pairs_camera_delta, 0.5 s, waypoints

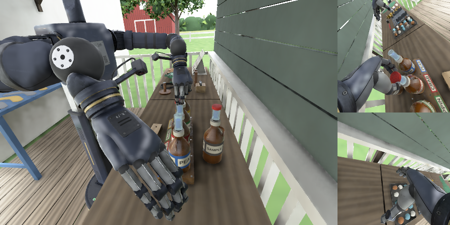R -37 117 283, 6 87 48, 76 27 -59, 96, tips 15 -26 115, 21 120 115, 4 120 116, -13 121 113, -28 116 93. L 43 -55 673, 6 88 48, -6 -47 88, 32, tips 15 -24 124, 24 -70 125, 5 -71 125, -10 -43 56, -22 -42 51. Base. Camera 583, -6 -87 -48

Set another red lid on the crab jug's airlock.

R: position x=+0 y=+0 z=+0 thumb thumb_x=+0 thumb_y=+0 thumb_z=+0 index index_x=+0 index_y=+0 index_z=+0 middle middle_x=+0 middle_y=+0 middle_z=+0 ring ring_x=+0 ring_y=+0 ring_z=+0 little little_x=+0 little_y=+1 little_z=-1 | L: position x=+0 y=+0 z=+0 grip=+12 thumb thumb_x=+0 thumb_y=+7 thumb_z=+0 index index_x=+0 index_y=-6 index_z=+0 middle middle_x=+1 middle_y=-5 middle_z=+0 ring ring_x=+0 ring_y=+1 ring_z=+4 little little_x=+1 little_y=+2 little_z=+5 | base forward=+0 left=+0 turn_left=+0.0
